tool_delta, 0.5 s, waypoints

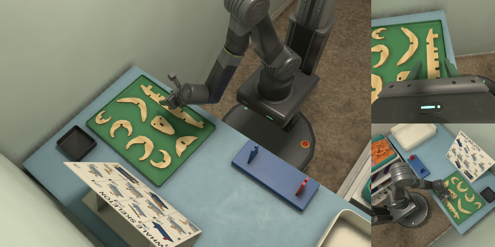R -152 1118 817, -52 71 48, 67 0 74, 58. Base. Camera 1185, -6 85 52, 100 7 0

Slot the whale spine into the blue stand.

R477498545 B500500500
